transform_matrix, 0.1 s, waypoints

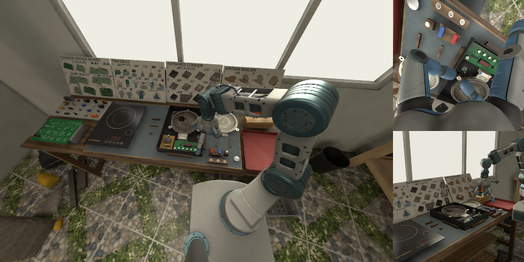R 412 134 162, 6 -2 -100, 34 94 0, 19, tips 0 -19 127, 124 0 138, 0 19 127, -124 0 138. Base. Head 3 55. Camera 12 167 761, 57 3 -82, 5 -100 0
matrix: -0.939 0.339 0.062 0.412 0.339 0.941 -0.018 0.134 -0.065 0.004 -0.998 0.162; gripper: 0.019; thumb: 0.000 -0.019 0.127; index: 0.124 0.000 0.138; middle: 0.000 0.019 0.127; ring: -0.124 0.000 0.138
base: 0.000 0.000 0.000
head: 0.054 0.961

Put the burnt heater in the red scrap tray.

matrix: -0.939 0.339 0.063 0.411 0.338 0.941 -0.018 0.133 -0.065 0.005 -0.998 0.162; gripper: 0.039; thumb: 0.000 -0.035 0.147; index: 0.116 0.000 0.145; middle: 0.000 0.035 0.147; ring: -0.116 0.000 0.145
base: 0.000 0.000 -0.001
head: 0.047 0.943
